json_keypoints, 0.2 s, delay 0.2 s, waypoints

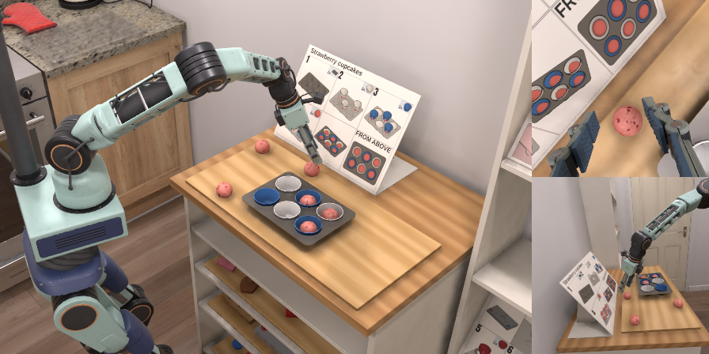R 670 10 90, 38 -13 -92, -32 -95 0, 59. Camera -115 -1353 1180, 34 72 -60, 90 -43 -1
{"arm": {"points": [623.9, 25.2, 200.1, 682.2, 47.1, 90.3, 657.4, -27.6, 90.4]}}

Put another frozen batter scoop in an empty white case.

{"arm": {"points": [623.4, 23.7, 194.1, 682.1, 45.9, 84.6, 657.4, -28.8, 84.4]}}
